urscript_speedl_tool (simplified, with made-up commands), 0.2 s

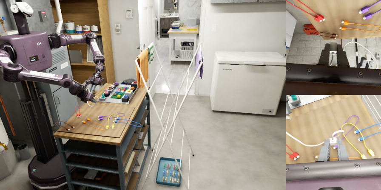R -377 659 1310, 33 73 59, 87 0 -49, 15. L -436 658 1467, -33 74 -59, 87 -1 -50, 15. Base. Camera 848, -2 43 90, 100 4 0

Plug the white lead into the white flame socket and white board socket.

right: speedl(in_tool([0.005, 0.001, 0.006, 0.00, 0.00, 0.00]), a=5)
right: rq_move(255)
left: speedl(in_tool([0.006, 0.003, -0.001, 0.00, 0.00, 0.00]), a=5)
left: rq_move(255)
set_base([-0.017, 0.153, 0.12])
